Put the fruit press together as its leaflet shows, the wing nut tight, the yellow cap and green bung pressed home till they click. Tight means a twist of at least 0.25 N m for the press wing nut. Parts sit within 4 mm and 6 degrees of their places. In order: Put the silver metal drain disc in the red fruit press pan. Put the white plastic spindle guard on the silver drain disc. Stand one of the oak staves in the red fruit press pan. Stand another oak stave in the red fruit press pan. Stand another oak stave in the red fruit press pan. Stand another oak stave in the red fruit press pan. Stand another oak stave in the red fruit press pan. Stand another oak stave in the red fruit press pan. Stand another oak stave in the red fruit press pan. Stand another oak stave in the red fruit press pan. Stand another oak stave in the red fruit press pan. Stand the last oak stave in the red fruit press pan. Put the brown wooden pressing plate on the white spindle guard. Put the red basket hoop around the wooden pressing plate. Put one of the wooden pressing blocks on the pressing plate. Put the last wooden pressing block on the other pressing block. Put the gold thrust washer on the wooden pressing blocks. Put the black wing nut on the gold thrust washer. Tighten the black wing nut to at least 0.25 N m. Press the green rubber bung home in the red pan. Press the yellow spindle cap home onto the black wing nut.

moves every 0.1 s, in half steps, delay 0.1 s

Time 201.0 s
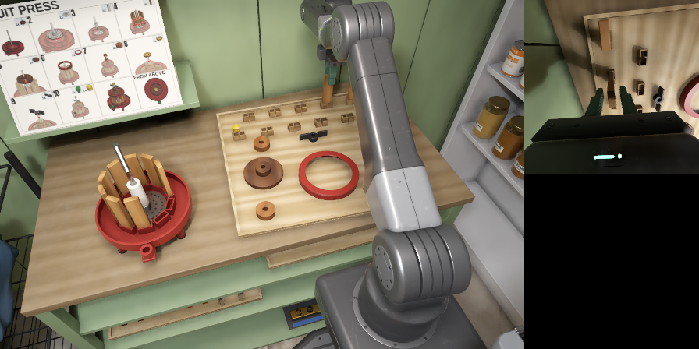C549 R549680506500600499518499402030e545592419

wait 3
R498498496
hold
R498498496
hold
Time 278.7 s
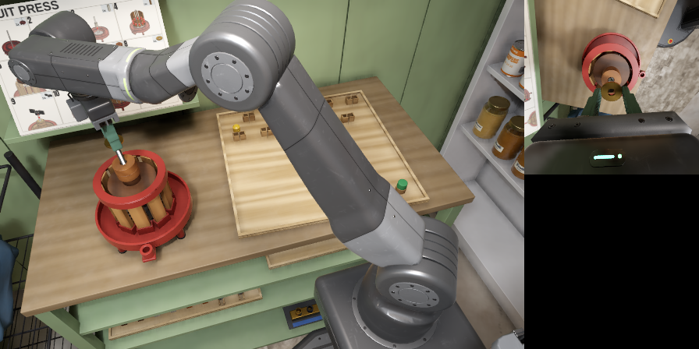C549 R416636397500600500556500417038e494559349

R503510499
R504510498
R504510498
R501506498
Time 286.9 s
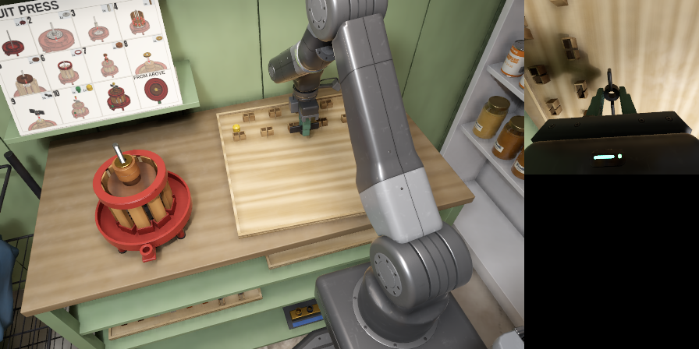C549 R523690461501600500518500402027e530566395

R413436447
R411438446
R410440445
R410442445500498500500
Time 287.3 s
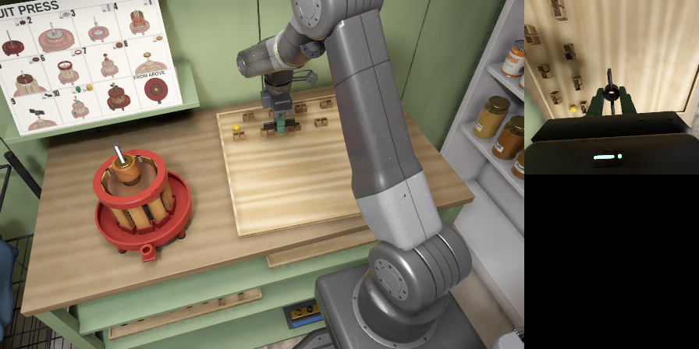C549 R504676449500600500519500402027e524557382

R410444445
R410444445
R410444445499498502500
R408446444
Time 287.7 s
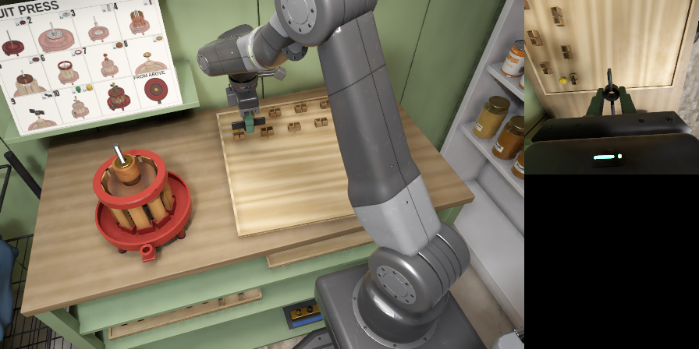C549 R483664437501600500519500402027e519552370

R408446444
R408446444
R411446443499498502500
R411448443
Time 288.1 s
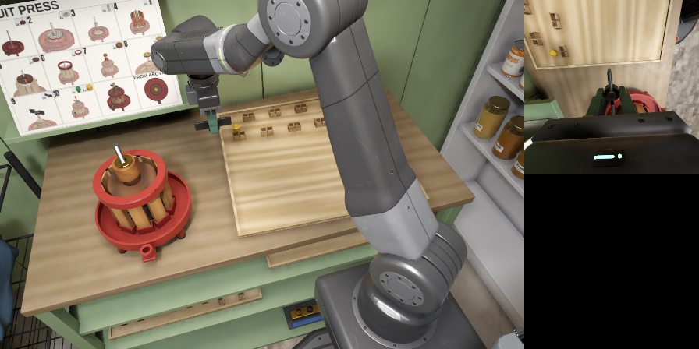C549 R463652425500600500520500402027e514550361

R409448442500498500500
R409450442
R408450443
R408452443
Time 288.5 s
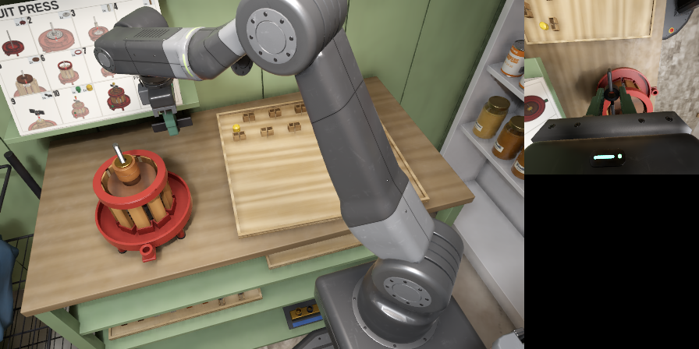C549 R442641413501600500522500402027e507552354

R411456443499498502500
R421464449
R438478459
R460494474
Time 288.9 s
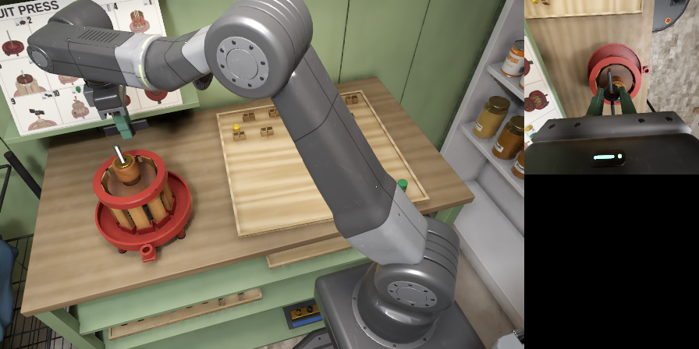C549 R422632401500600500522500403027e498556350

R482510487
R498514496
hold
hold
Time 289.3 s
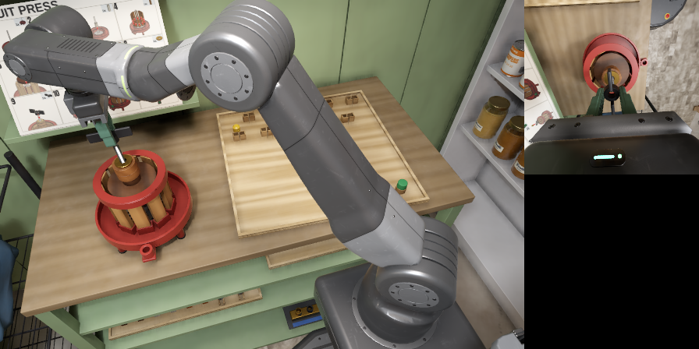C549 R416633397500600500522500403027e494559349

hold
hold
hold
R505498499
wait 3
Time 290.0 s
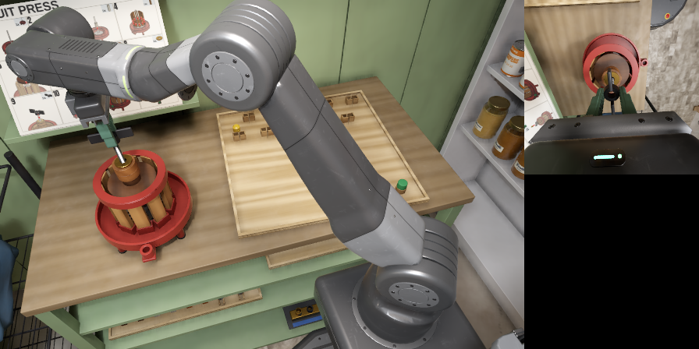C549 R416634398500600500522500403027e494559349

hold
R501500498
R501504498
R501508498
R503510499
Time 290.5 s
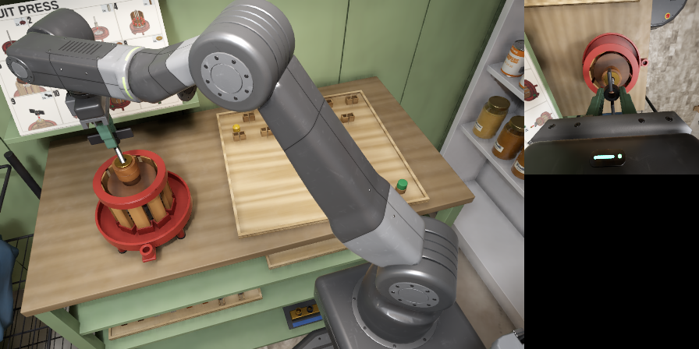C549 R416635398500600500522500403027e494559349

R504508498
R504508498
R504508498
R503504499
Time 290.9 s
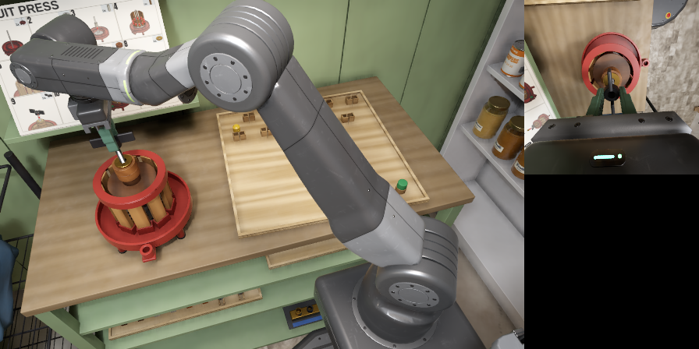C549 R416637397500600500522500403027e493559349

hold
hold
R504500498
R504520498
R503540499
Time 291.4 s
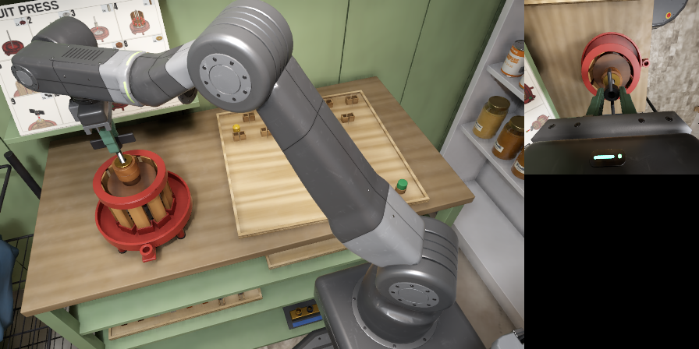C549 R416638398500600500522500403027e493559350

R501540498
R503528499500508500500
R504514498500546500500
R503504499500586500500
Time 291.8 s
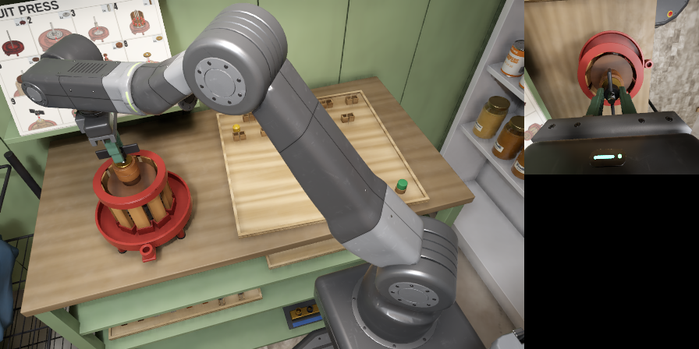C549 R416646398500600500520500402027e491561350

R503498499500604500500
R503498499500600500540
R504498498500562500540
R502498497500520500540
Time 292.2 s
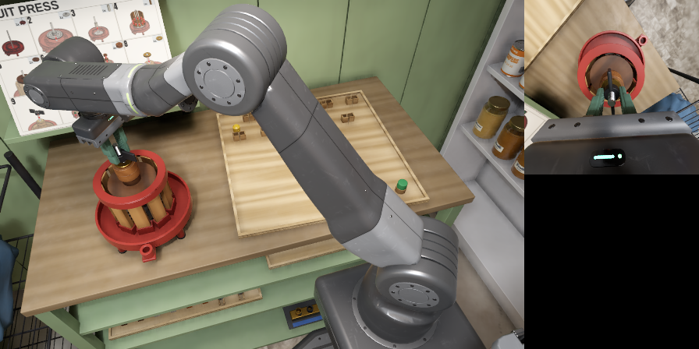C549 R416647398500600500452500412027e491561350

R502498497500502500540
R503498499500500500540
R503498499500500500535
hold
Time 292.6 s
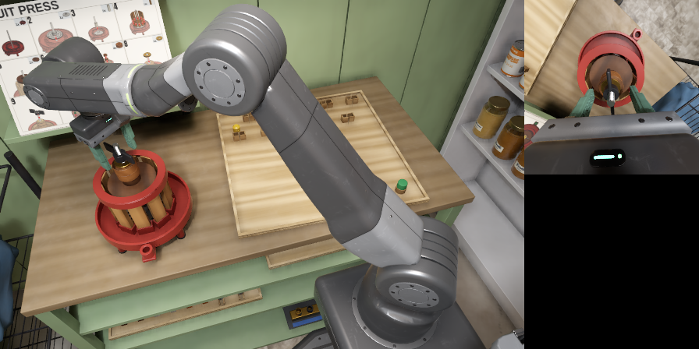C549 R416647397500600500444500417067e491561350

hold
hold
hold
R507498492502498501500
R517498459502488501500
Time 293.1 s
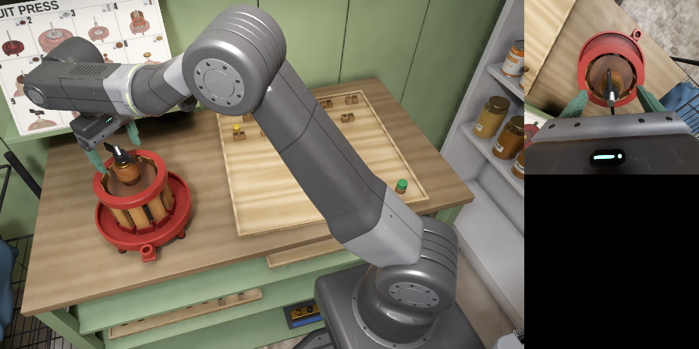C549 R416647397500600500444500417090e491561350

R527496423500476500500
R513496415500472500500
R490498427500470500500
R467500450500470500500
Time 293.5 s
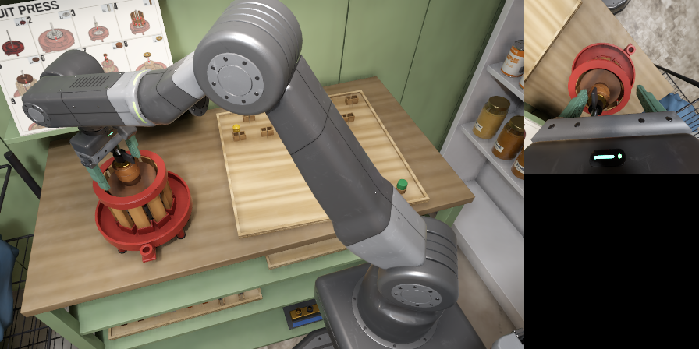C549 R419646384500600500457500410090e496556343

R453500470498472499500
R453500500498472499500
R459500527499470502500
R480500551499470502500
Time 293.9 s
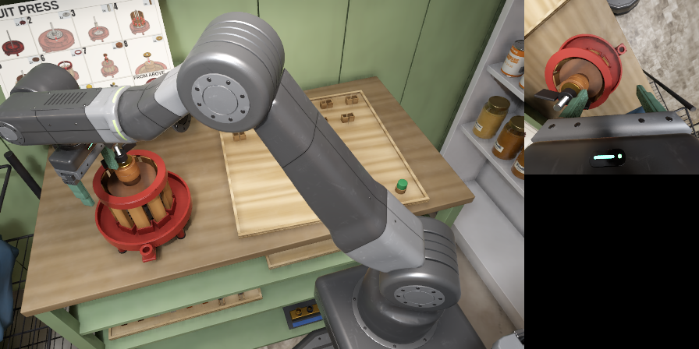C549 R410647378501600500478500403090e490560341

R505500563500472500500
R534498560502472501500
R559498546502470501500
R576498521500470500500
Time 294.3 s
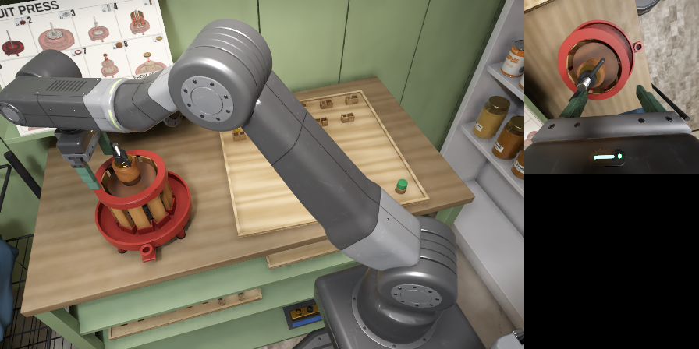C549 R410647390500600500500500400090e488563347

R580498498500472500500
R569498469500472500500
R551498449500472500500
R522498439501472498500
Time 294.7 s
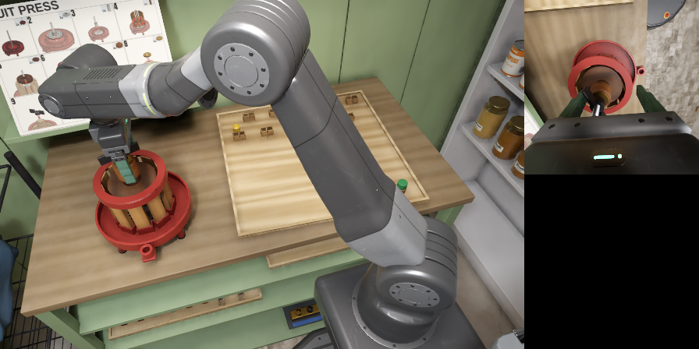C549 R425647390499600500523500403090e499554346

R493498440501472498500
R469500458500472500500
R453500482500472500500
R449500512500470500500
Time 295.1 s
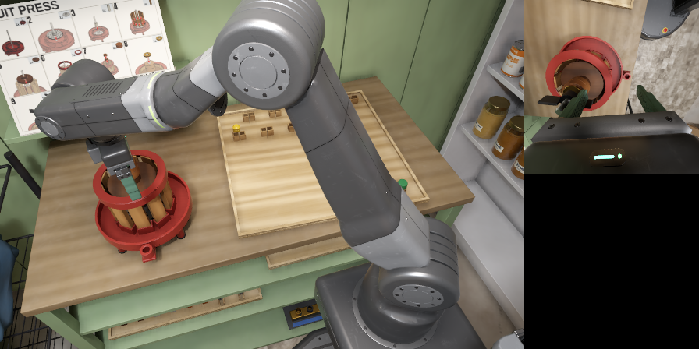C549 R425647379500600501543500410090e501552340

R459500538500470500500
R482500562499472502500
R504498572499472502500
R534498569500470500500
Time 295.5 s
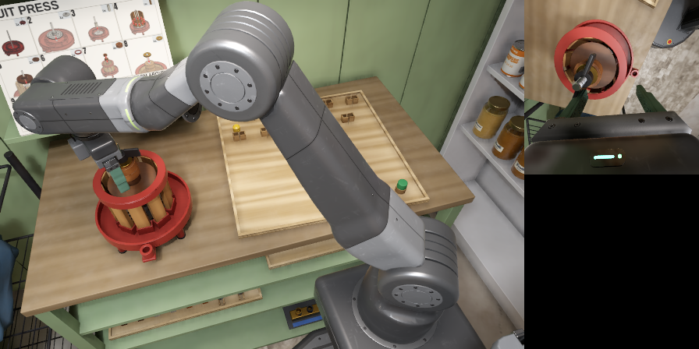C549 R416647386500600500562500421090e493558344

R556500554500470500500
R572500528502472501500
R575498502502472501500
R562498474500472500500
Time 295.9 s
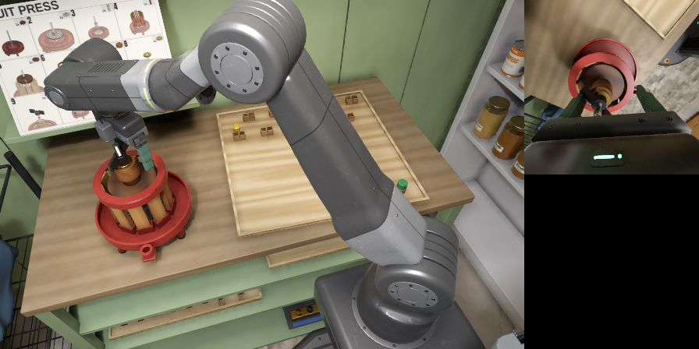C549 R426648397500600500578500438090e498555349

R543498455501472498500
R514498445501472498500
R485498447500472500500
R459500467500472500500
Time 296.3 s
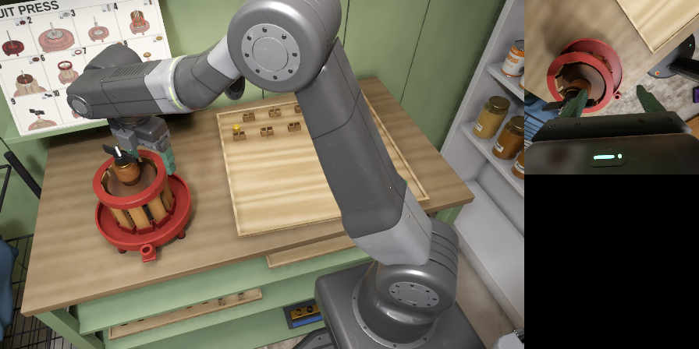C549 R435648390500600500590500456090e506550344

R445500491500470500500
R443500522500470500500
R453498549499472502500
R477500567499472502500
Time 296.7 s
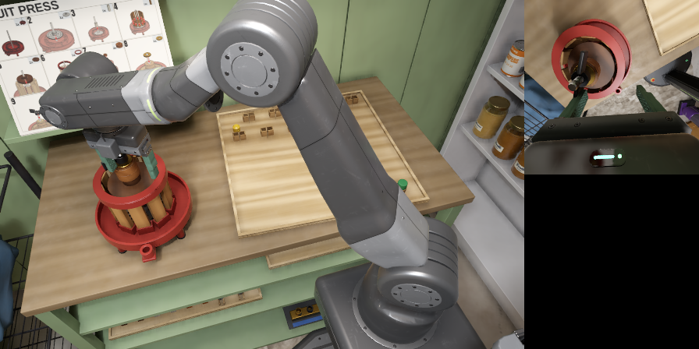C549 R424648388500600501597500477090e498554344

R499500576500470500500
R528498570500470500500
R551500555500472500500
R564498529502474501500
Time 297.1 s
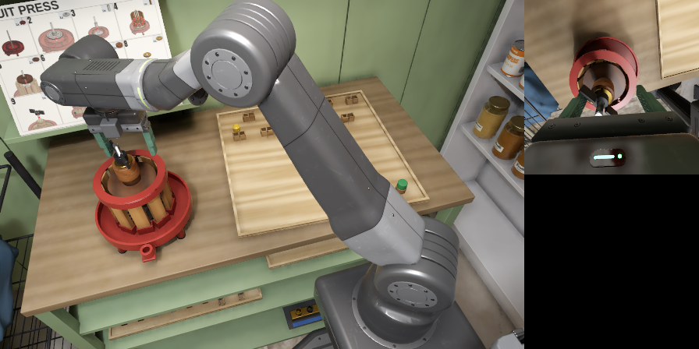C549 R423648403500600499600500500090e495559353

R564498501502472501500
R551498472500472500500
R529498454500472500500
R499498446500470500500
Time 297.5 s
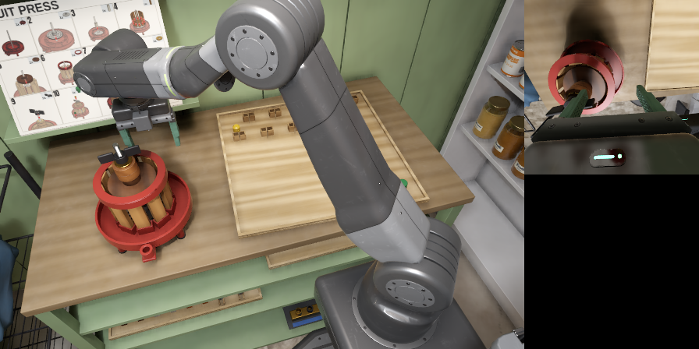C549 R435648404500600500598500521090e503553352

R474498450500470500500
R451500469500472500500
R437500493500472500500
R434500522500470500500
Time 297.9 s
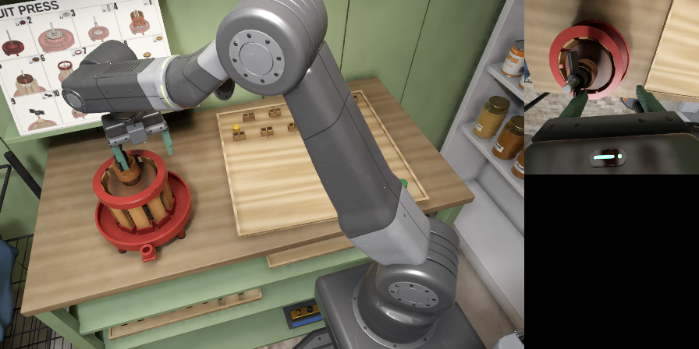C549 R430648395500600500591500542090e501553348

R444500548500470500500
R469500568500472500500
R488500567499474502476
R488498516501484503500
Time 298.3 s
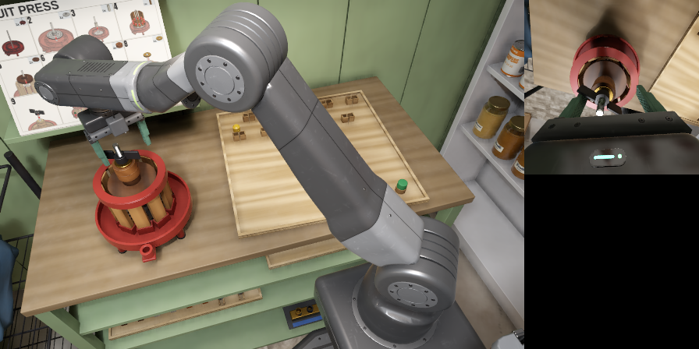C549 R418648404501600500579500562090e491563354

R480498458502496501460
R492496435502500501460
R509496450500500500475
R512496475
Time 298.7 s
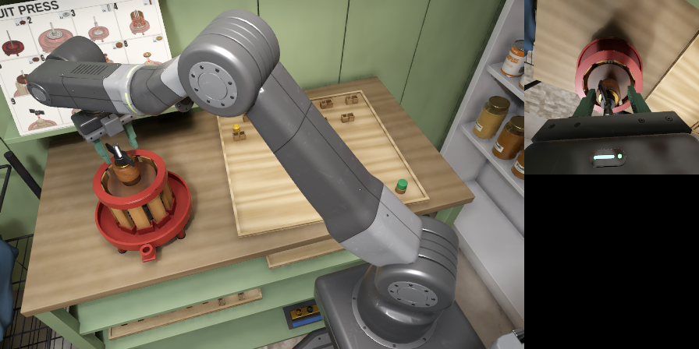C549 R415649401500600500574500567050e490563352

R505500491
hold
R503498499500500500460
R503498499500500500460
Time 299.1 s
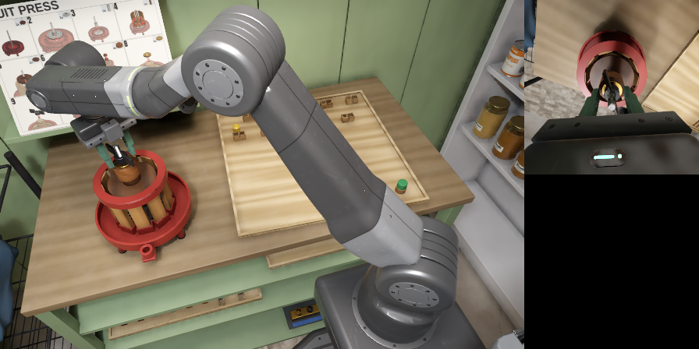C549 R416649397500600500574500567044e491562350

R503498499500500500473
hold
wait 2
R501498498502534501500
R501498498502570501500
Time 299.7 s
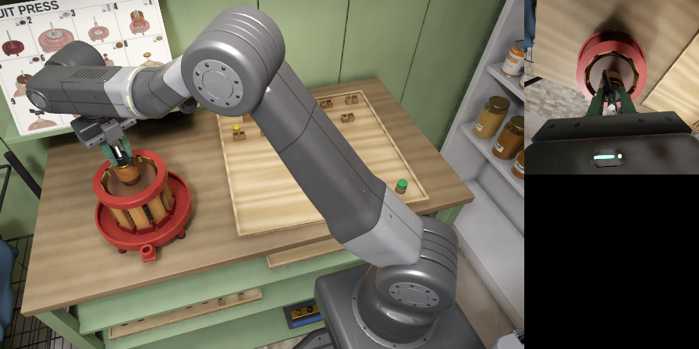C549 R416649398500600500574500567027e491562350

R501498498500590500500
R501498498500600500500
R503496499500606500500
R503496499500608500500
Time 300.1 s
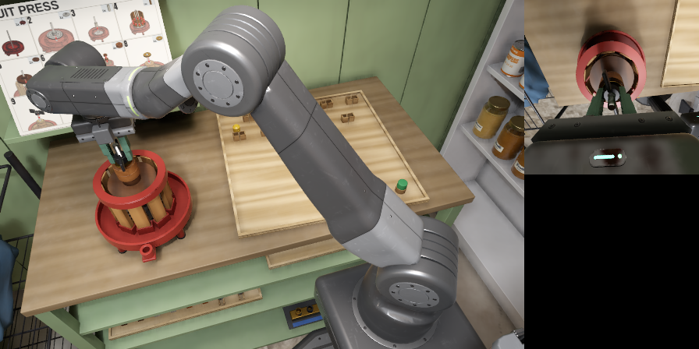C549 R416649398500600500600500509027e491562350

R503496499500606500500
R501496498500606500500
R501496498500608500500
R501496498500606500500
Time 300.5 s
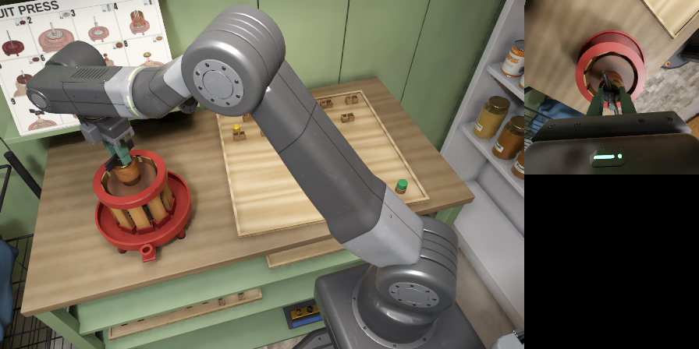C549 R416649398500600500575500434027e491562350

R503496499500594500500
R503496499500584500500
R503496499500580500500
R503496499500578500500
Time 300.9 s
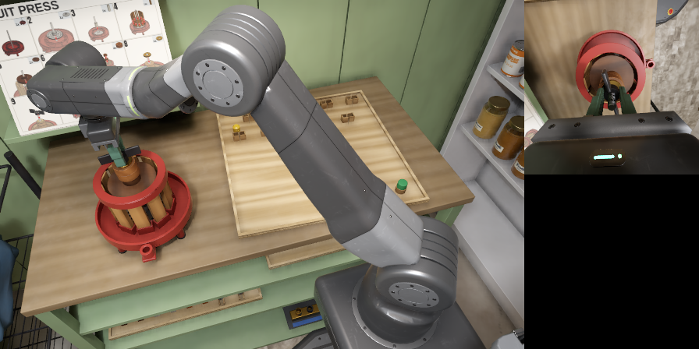C549 R416649398500600500512500401027e491561350

R501496498500578500500
R504496498500576500500
R504496498500556500500
R504496498500536500500
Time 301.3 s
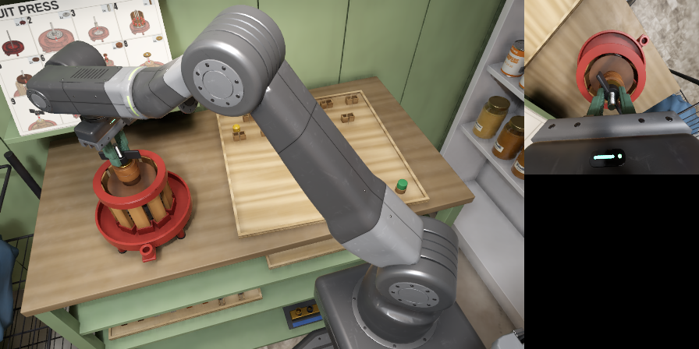C549 R416649398500600500454500411025e491561350

R504498498500500500500
hold
hold
hold
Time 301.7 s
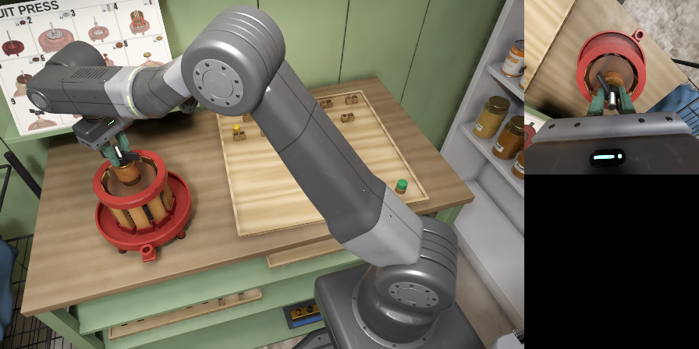C549 R416649398500600500446500416025e491561350

hold
R504498498500500500500
R504498498500514500500
R504498498500532500500
R504498498500540500500
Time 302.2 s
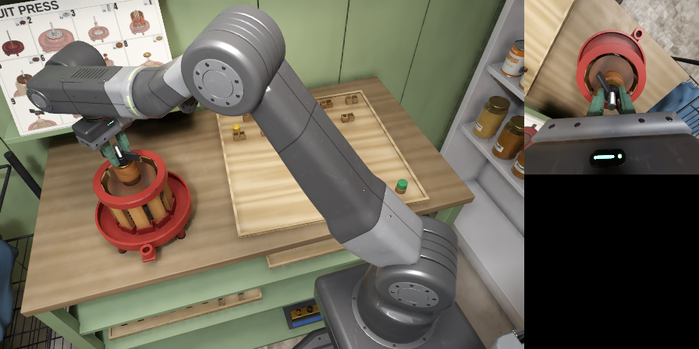C549 R416649398500600500441500419025e491561350

R504498498500538500500
R504498498500526500500
hold
hold
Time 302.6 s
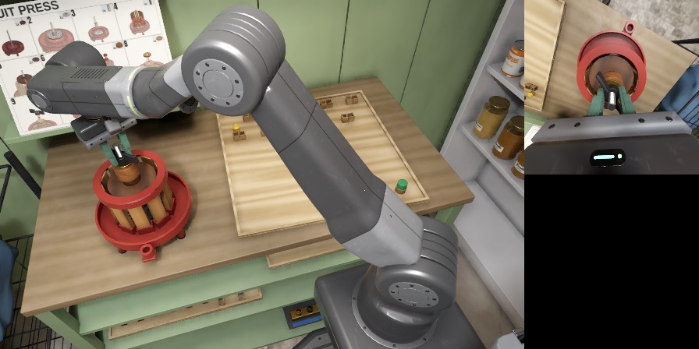C549 R416649398500600500426500433025e491561350

R504498498500504500519
hold
hold
hold
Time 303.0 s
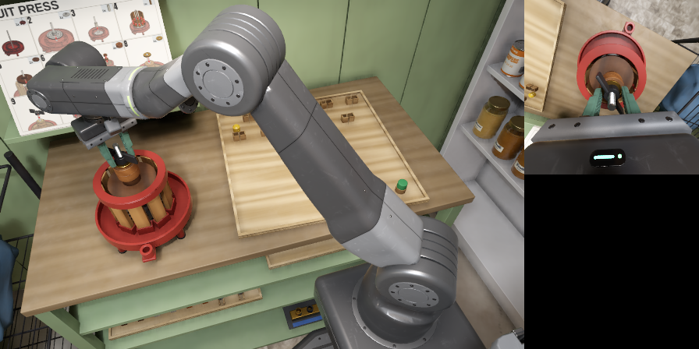C549 R416649397500600500425500434044e491561350

R501494498
R503474499
R505450499
R516436496
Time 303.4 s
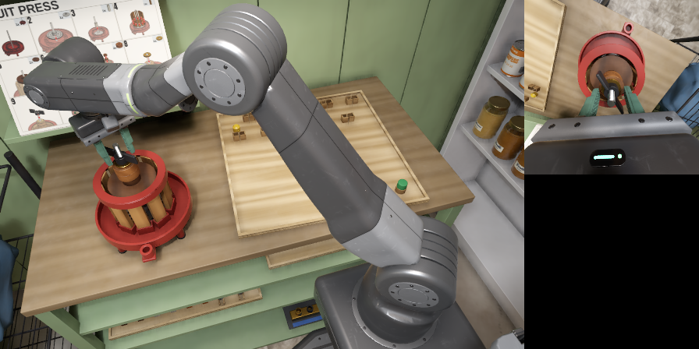C549 R416645398500600500425500434044e492561350

R534438494
R565458487500502500500
R596486482500504500500
R615510482
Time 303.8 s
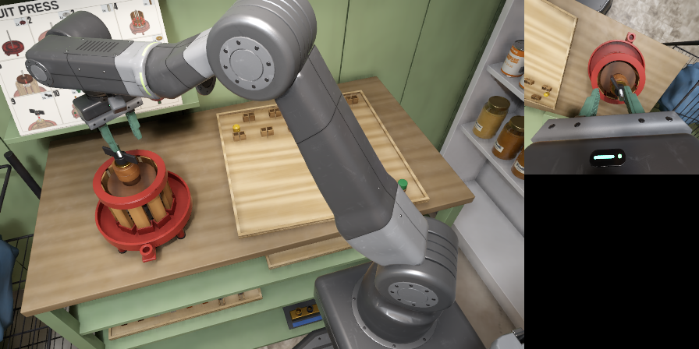C549 R426635396500600500424500435044e500554348

R621526488500504500500
R623534496
R624534503500504500500
R623532508500504500500
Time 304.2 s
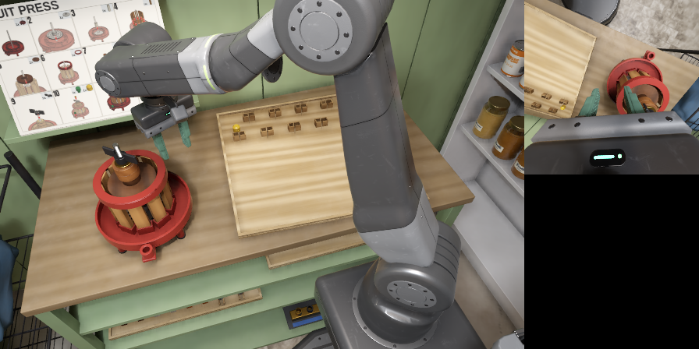C549 R453641394499600500422499437044e518544343

R624532510499504497500
R623534512499506497500
R624534515
R623534516501504498500
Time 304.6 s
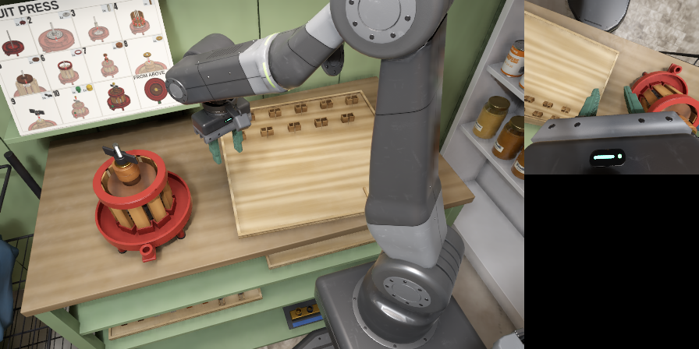C549 R480649396500600499420499440044e531539341

R623534516501506498500
R622534518500506500500
R622534518500504500500
R621534520501504498500
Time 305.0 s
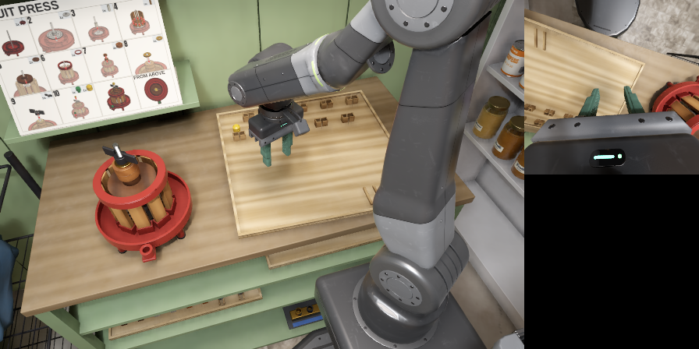C549 R506657400499600499418499443044e541537340

R621534523501506498500
R621534523501506498500
R622536521501504498500
R620538522501504498500
